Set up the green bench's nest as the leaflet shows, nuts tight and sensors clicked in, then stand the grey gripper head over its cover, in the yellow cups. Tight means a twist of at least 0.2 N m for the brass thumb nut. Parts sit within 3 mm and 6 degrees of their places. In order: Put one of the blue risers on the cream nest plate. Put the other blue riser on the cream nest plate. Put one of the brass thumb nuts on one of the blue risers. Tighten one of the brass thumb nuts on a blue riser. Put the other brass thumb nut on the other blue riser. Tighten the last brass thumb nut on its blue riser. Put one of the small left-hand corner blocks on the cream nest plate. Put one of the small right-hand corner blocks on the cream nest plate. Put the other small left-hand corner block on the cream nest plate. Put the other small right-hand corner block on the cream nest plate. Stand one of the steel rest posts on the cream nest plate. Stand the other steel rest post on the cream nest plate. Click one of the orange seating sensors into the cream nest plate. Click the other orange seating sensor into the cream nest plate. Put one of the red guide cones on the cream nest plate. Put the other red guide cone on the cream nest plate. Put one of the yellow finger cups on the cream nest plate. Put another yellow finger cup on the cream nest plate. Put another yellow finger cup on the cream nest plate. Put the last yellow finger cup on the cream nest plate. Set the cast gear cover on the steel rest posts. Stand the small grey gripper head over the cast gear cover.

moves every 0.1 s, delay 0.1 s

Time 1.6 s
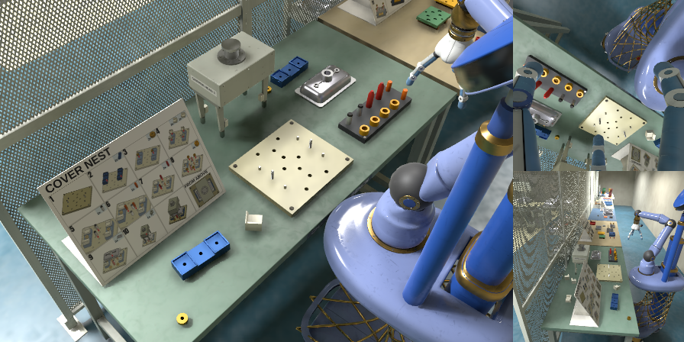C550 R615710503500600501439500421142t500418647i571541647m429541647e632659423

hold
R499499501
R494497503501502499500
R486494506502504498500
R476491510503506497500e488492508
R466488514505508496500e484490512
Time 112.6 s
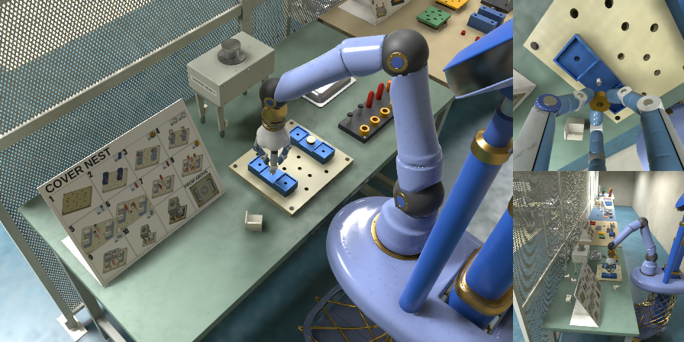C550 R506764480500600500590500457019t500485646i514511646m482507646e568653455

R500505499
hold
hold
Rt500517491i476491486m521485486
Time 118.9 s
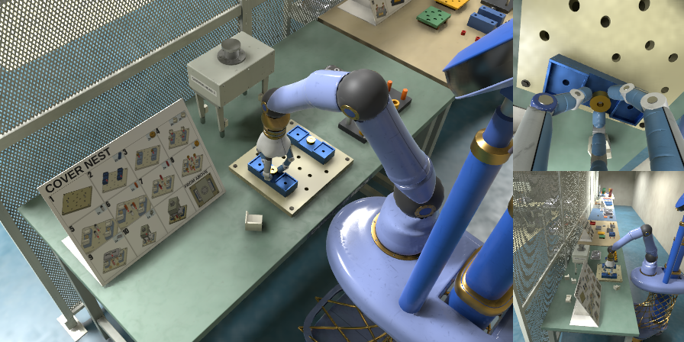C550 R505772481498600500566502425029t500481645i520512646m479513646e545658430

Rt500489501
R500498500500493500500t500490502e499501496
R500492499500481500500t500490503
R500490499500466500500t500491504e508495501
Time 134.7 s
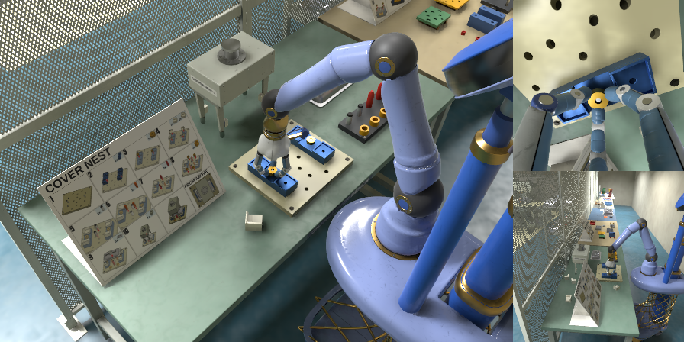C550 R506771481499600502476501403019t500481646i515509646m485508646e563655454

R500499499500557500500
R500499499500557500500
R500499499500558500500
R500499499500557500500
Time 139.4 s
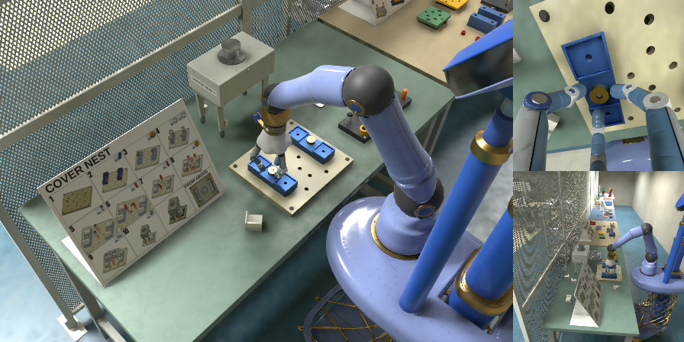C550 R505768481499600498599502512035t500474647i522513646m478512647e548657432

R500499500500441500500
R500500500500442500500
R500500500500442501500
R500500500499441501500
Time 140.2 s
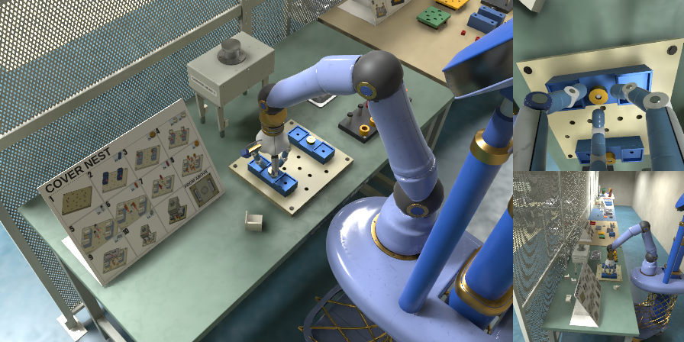C550 R505769481502600499485501599035t500474647i522513646m478512647e553655440

R500500500500442500500
R500500499499441500500
R500500500499441500500
R501500500500441500500
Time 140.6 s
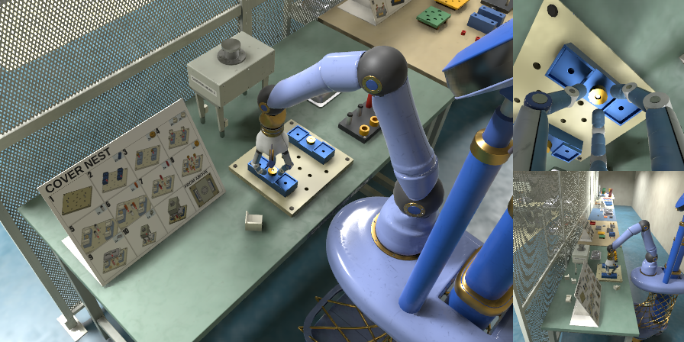C550 R505768481502600500416501554035t500474647i522513646m478512647e556654443

R500500500500441500500
R501499499500441500500
R500500500499442500500
R501500500499441500500
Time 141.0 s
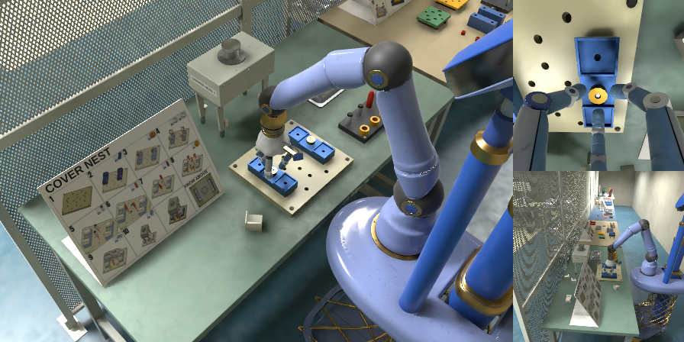C550 R506768481501600502407502462035t500474647i522513646m478512647e559654446

R500500500500441500500
R500500500500442501500
R500499500500442500500
R501499500500441500500
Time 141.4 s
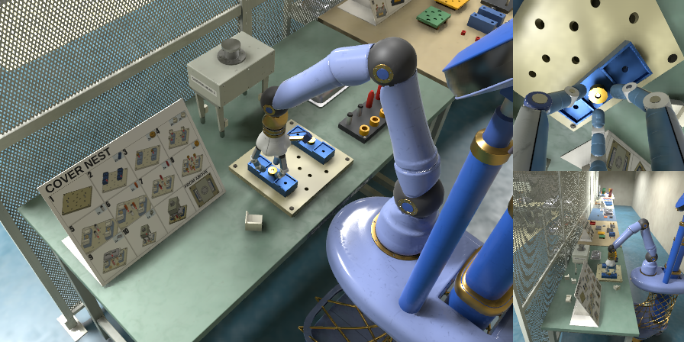C550 R505769481499600502468502405035t500474647i522513646m478512647e561653449

R501501500499442500500e504500506
R501503500499442500500
R500505500500447500500
R500507500500456500500
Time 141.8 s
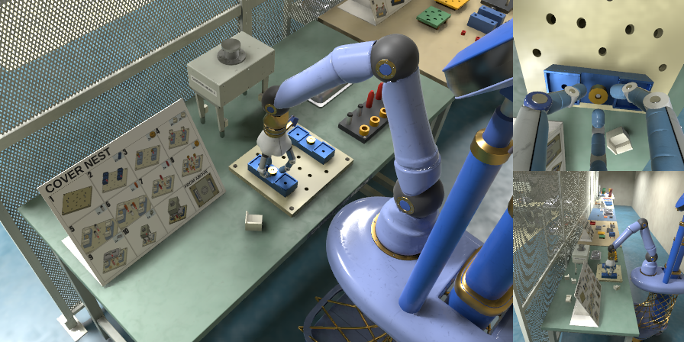C550 R506769481498600500549501413035t500474647i522513646m478512647e563654452

R500507500500471500500
hold
R500502500499497500500t500499500
R500502499499500500500
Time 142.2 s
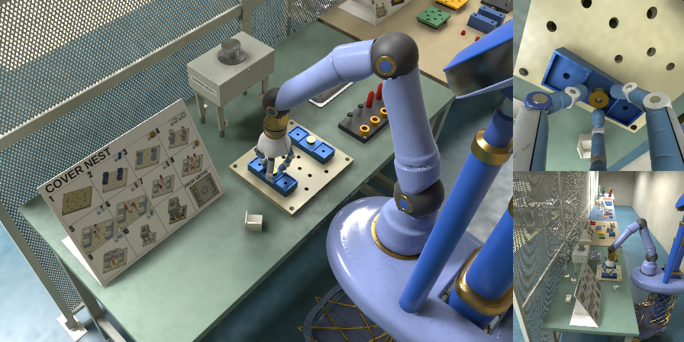C550 R506771481498600501575502434034t500475646i522513646m478512647e563654455

hold
Rt500503501i496497500m505498500
hold
Rt500504501i496497500m505497500
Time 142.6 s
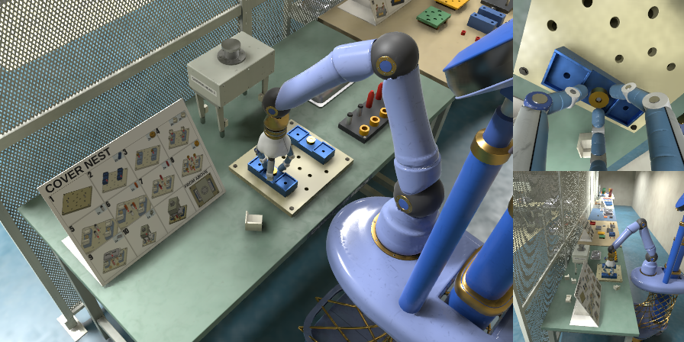C550 R506771481497600500576502435031t500477646i520512647m480512647e563655455

Rt500505500i496498500m505497500
Rt500506500i496498500m505497500
Rt500501500i499500500m505497500
Rt500508496i490494495m510494495
Rt500516491i480489488m519489487
Rt500517491i480488488m520489487
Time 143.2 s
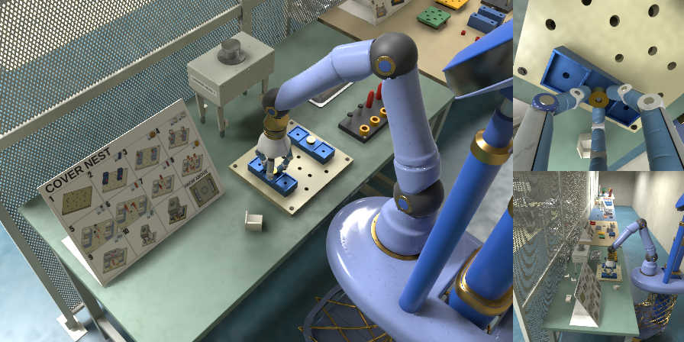C550 R506771481498600500575501434022t500480647i517510647m485509648e563655455

Rt500515492i481489489m518490488
R501500501500507500500t500515493
R501500500500520500500t500517492i478488487m521489487
R500500500500536500500t500519490i476486484m523487484
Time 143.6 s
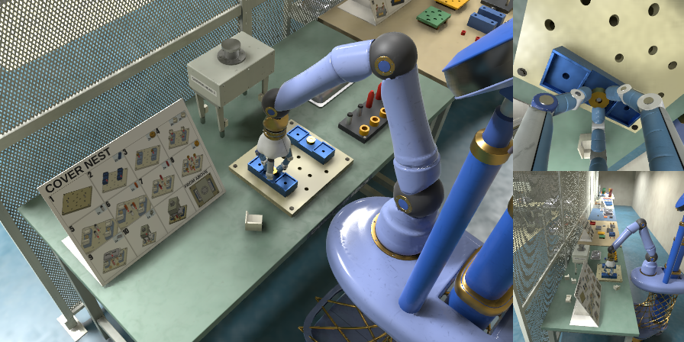C550 R505772481498600500575501434019t500482646i517509646m486508646e563655455

R500500500500550500500t500521489i474485483m525486483
R501500500500557500500i475485483
R501500500501560500500m525487483
R501499499500560499500
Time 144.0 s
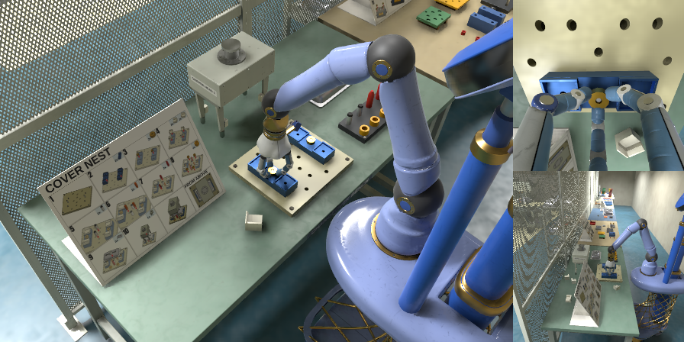C550 R505772481498600501527501404019t500482646i516509646m486507646e561654452

R500499499500561499500
R500500499500561500500
R501500499500560500500
R500499499500560500500
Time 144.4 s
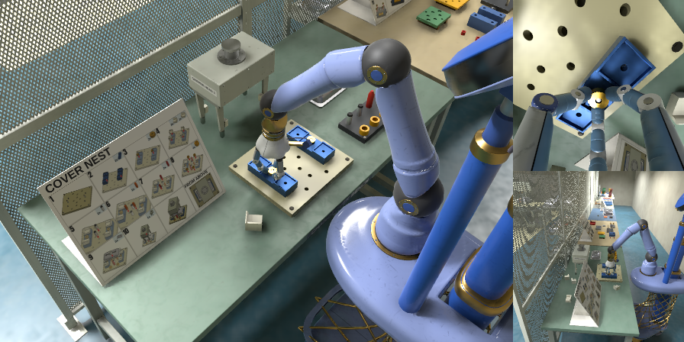C550 R505772481500600502435501424019t500482646i516509646m485507646e558654449

R500499499500561499500e491501489
R500500498500561499500
R500500498500560500500m526488483
R500499498500560500500
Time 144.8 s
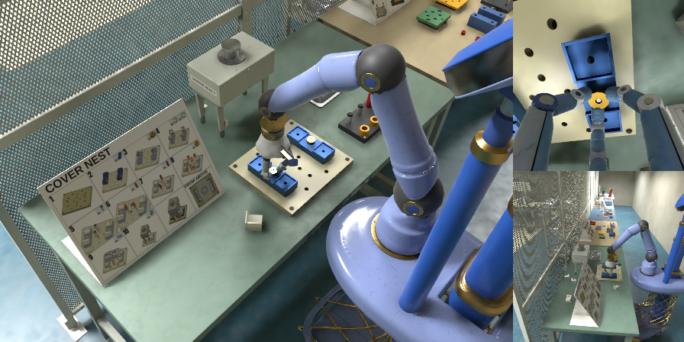C550 R506772481502600501400502501019t500482646i515509646m485507646e555655445

R499500498500560500500
R499500499500559500500
R499500499500560500500
R499500499500561499500
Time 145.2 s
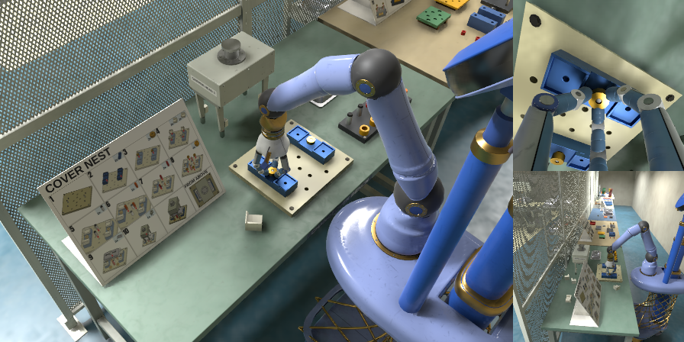C550 R506772481502600500436501577019t500482646i516510646m485508646e553655442

R499500499500560499500e491503488
R498500499500560500500t500520489i476484483m527489482
R499500499501560500500
R499500500501561500500
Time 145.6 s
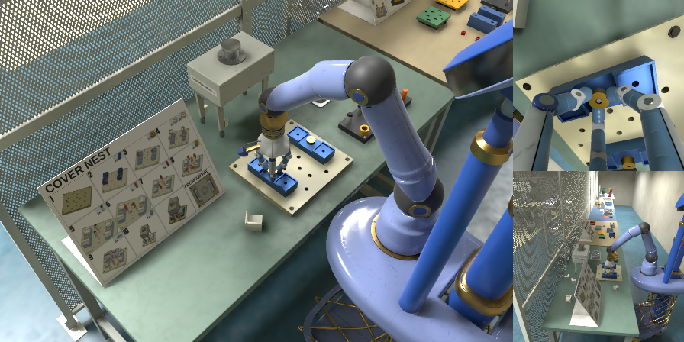C550 R506772481502600498507502600019t500482646i516510646m485508646e549657438

R499500500500561500500
R499500500500560500500
R499500500500560499500
R499500501500560499500
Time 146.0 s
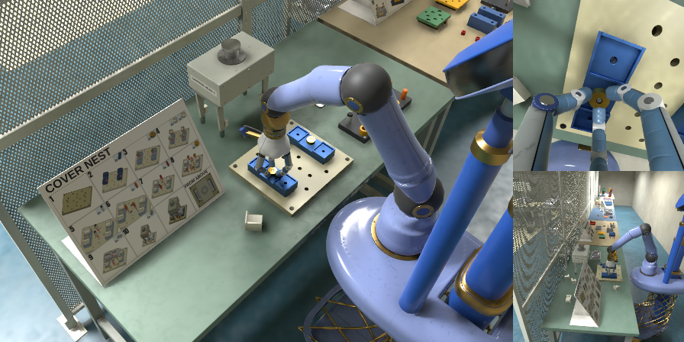C550 R506772481499600498587502549019t500483646i517509646m487509646e547657433

R500500501500560499500m525487483e488506483
R500500501500555499500
R501500501501544499500
R501500501501529500500
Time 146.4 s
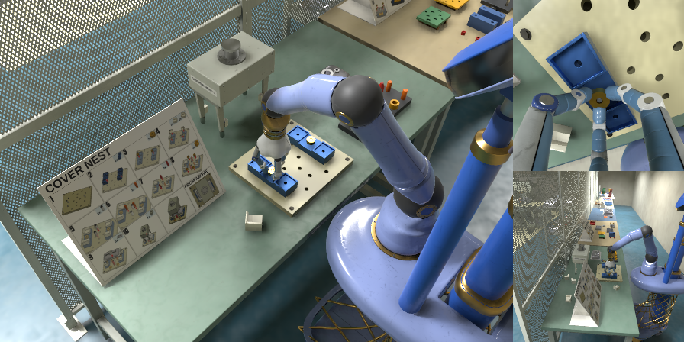C550 R505772481498600499594501467019t500483646i517509646m487509646e542660427

R501500501500513500500i474486484m524486483
hold
Ri472488483m523484483
hold
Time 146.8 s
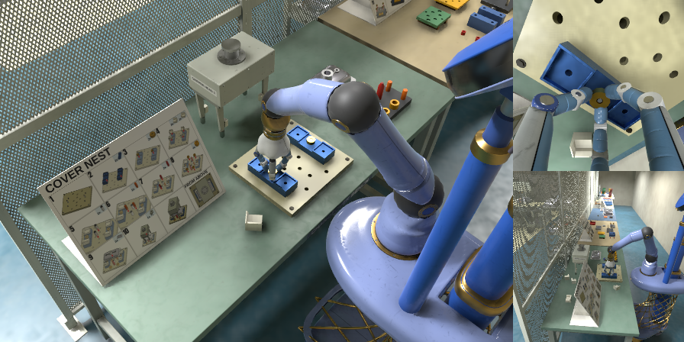C550 R505772481498600500583502444019t500483646i518507646m488511646e541661425

Rt500510495i485494493m512491493
Rt500501500i500499500m501500500
Rt500499500i501500500m499500500
Rt500499500i501500500m499501500
Rt500498499i501501499m499501499
R501500500500500500500t500498500i502501500m499501500
Rt500494500i504503500m494502500
Rt500493501i502503501m493501500
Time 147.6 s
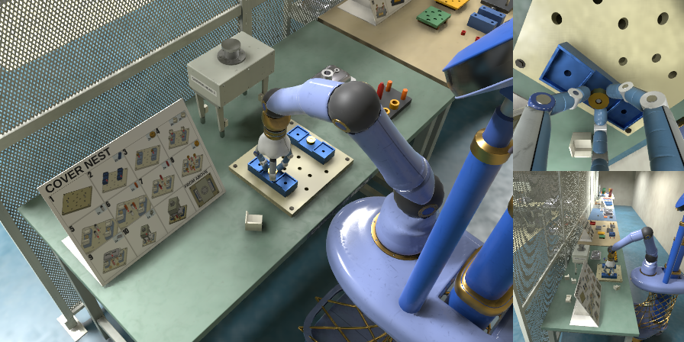C550 R506772481498600500583502444026t500479646i521509646m485513646e541661425

Rt500493501i501503501
Rt500493501m497500500
R499499500
R499496500t500493502i500501500
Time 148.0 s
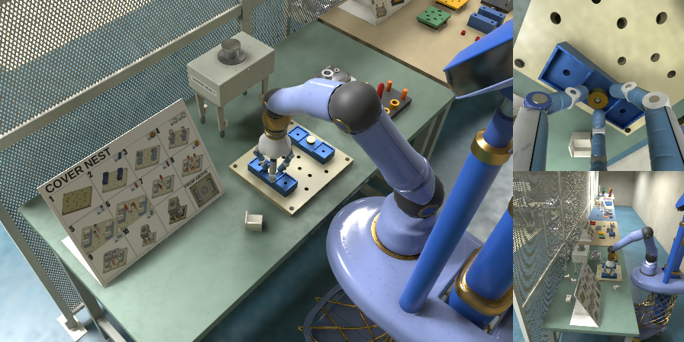C550 R506771481498600500583502444033t500477645i522512647m478513646e541661425

R499495501500494500500t500493502
R499496501500484500500t500494502
R500497500500473500500t500501501
R500496500500462500500t500504500
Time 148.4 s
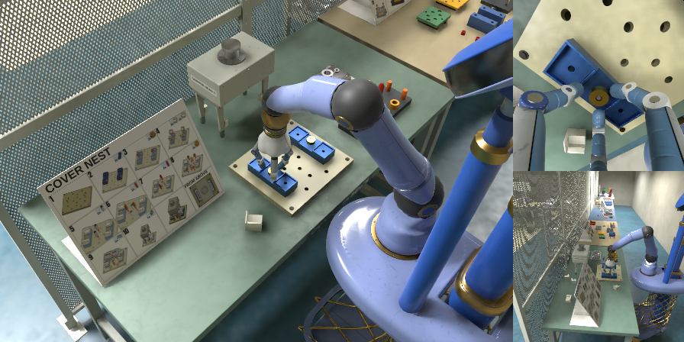C550 R505770481498600499590501457038t500470647i522513647m478513646e543660425

R500496500500455501500
R500498500500452501500t500503499
R500500500500453500500
R500502500500454500500
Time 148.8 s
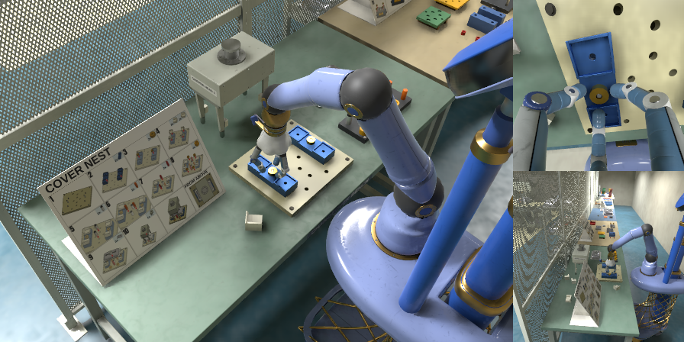C550 R506769481498600499599502511035t500474647i522513647m478513646e547657430

R500503501499458500500
R500504500499466500500
R500504500500477500500
R500505500
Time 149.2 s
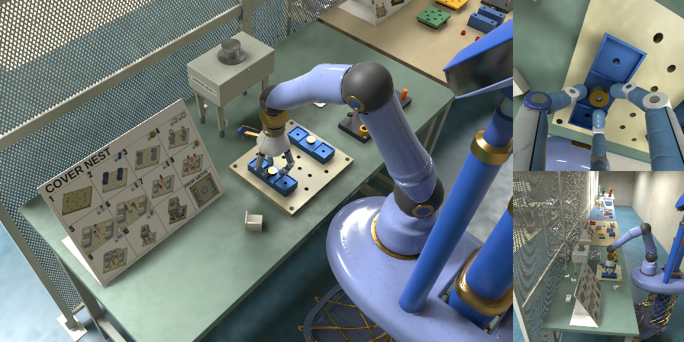C550 R505770481500600498573501568035t500475646i522513647m478513646e548657434

R500504500
Ri501500500
Rm499500501
hold
Ri503501501m498500501
Rt500505500i498498501m502498501
Rm503498501
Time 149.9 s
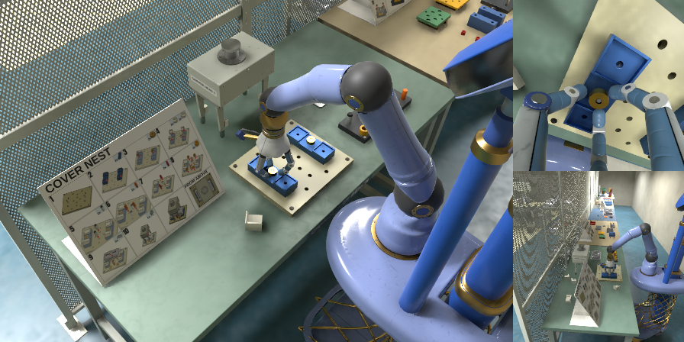C550 R505771481500600498569501572032t500475646i520512646m480513646e547657435

Rt500505500i498498500m503497500
Rt500505500i496497500m504497500
Rt500505500m504497500
Rt500505500i501500500m499500500
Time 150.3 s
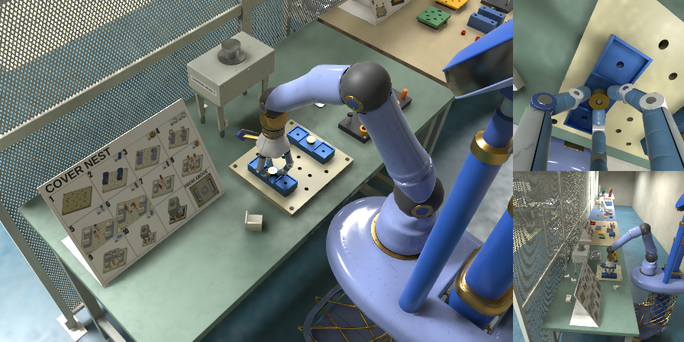C550 R505772481501600498570501572024t500481646i518510646m483510647e547657435

Rt500509495i487493493m513492493
Rt500519489i475486483m525485483
Rt500526483i466481474m534480473
hold
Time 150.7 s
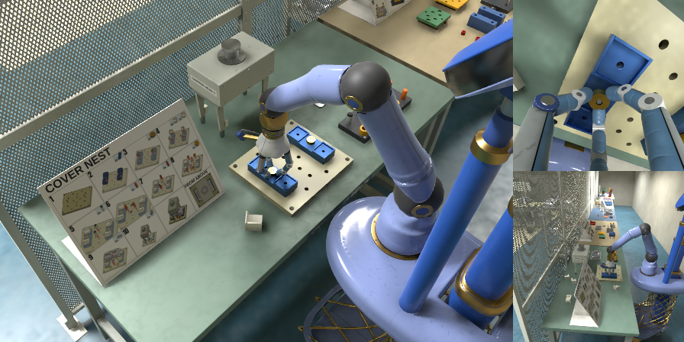C550 R505772481500600498570501572020t500483646i517509646m484510646e547657435

R501499500500504501500i468483476
R502499500500513501500m532480475
R502499500500519500500
R502499500500522500500
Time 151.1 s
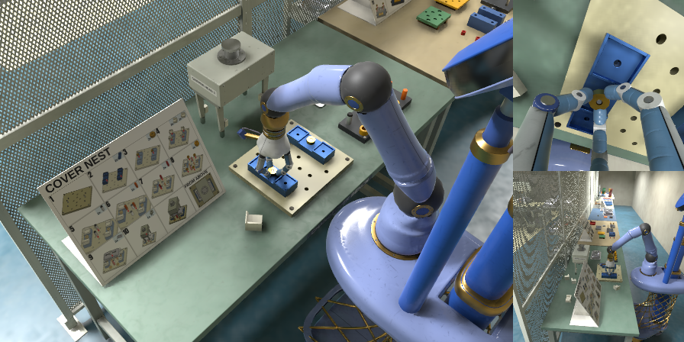C550 R506772481499600498578502563019t500484645i518507645m486511646e547657435

R501499500500522500500i465487476m529478476
R501499501500522500500
R500499501500522500500i464489476m525476477
R501499501500522499500
